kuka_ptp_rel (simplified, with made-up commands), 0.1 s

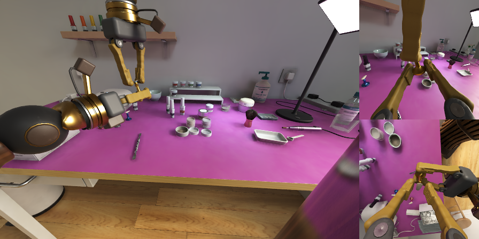R joints 141 13 21 96 -30 -52 10, 492 -197 227, -1 0 -100, -31 95 0, 24. L joints 53 11 103 88 57 3 19, 476 -204 183, 30 -95 0, -88 -28 38, 23. Torso joints 436. Camera 157 -61 283, 65 -60 -47, -67 -74 1

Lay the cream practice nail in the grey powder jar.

R: PTP_REL {A1 -1.01, A2 -0.29, A3 0.05, A4 -1.10, A5 0.04, A6 0.02, A7 -0.22}
L: PTP_REL {A1 0.79, A2 0.28, A3 -0.94, A4 -0.13, A5 4.89, A6 -0.91, A7 4.95}
L: GRIP(11.1)
